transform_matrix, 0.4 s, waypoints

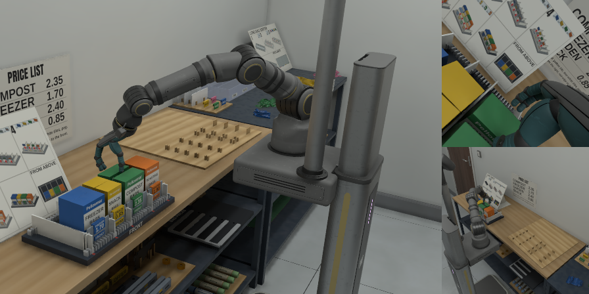R 420 454 146, -15 0 -99, 99 1 -15, 52, tips 13 7 104, 18 71 105, 3 71 105. Base. Camera -425 1555 757, 40 -84 -36, -89 -45 6
matrix: -0.010 0.989 -0.149 0.420 1.000 0.010 0.004 0.454 0.006 -0.149 -0.989 0.146; gripper: 0.052; thumb: 0.013 0.007 0.104; index: 0.018 0.071 0.105; middle: 0.003 0.071 0.105
base: 0.000 0.000 0.000

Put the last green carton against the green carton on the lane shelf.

matrix: -0.009 0.989 -0.149 0.420 1.000 0.010 0.004 0.454 0.005 -0.149 -0.989 0.177; thumb: 0.013 0.006 0.104
